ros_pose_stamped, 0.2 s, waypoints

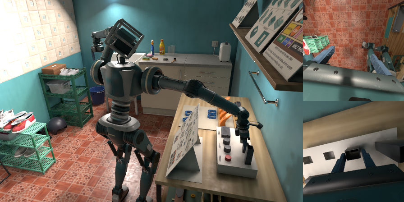R 52 -810 105, 6 -22 -97, -97 -25 -1, 48. L 314 474 412, 0 0 -100, 0 -100 0, 110. Base. Camera -1070 -838 870, 79 45 -43, 49 -87 -3
right_pose: {position: {x: 0.0521, y: -0.8097, z: 0.1050}, orientation: {x: 0.785, y: -0.609, z: 0.092, w: 0.066}}
right_gripper: {position: 0.0480}
left_pose: {position: {x: 0.3138, y: 0.4744, z: 0.4118}, orientation: {x: -1.000, y: 0.001, z: 0.000, w: 0.001}}
left_gripper: {position: 0.1100}
base: {forward: 0.0000, left: 0.0000, turn_left: 0.000}

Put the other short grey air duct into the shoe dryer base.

right_pose: {position: {x: 0.0521, y: -0.8097, z: 0.1120}, orientation: {x: 0.785, y: -0.609, z: 0.092, w: 0.066}}
right_gripper: {position: 0.0540}
left_pose: {position: {x: 0.3138, y: 0.4744, z: 0.4119}, orientation: {x: -1.000, y: 0.001, z: 0.000, w: 0.001}}
base: {forward: 0.0000, left: -0.0001, turn_left: 0.000}
